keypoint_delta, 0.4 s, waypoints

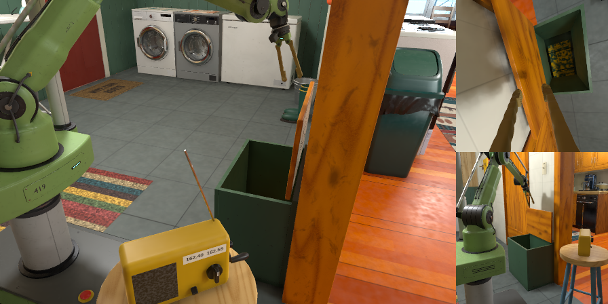R 258 298 1225, 34 94 -10, -88 35 32, 44. Camera 1141, 1 46 89, 100 -3 0

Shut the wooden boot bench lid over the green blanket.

R560525519505497501505500496
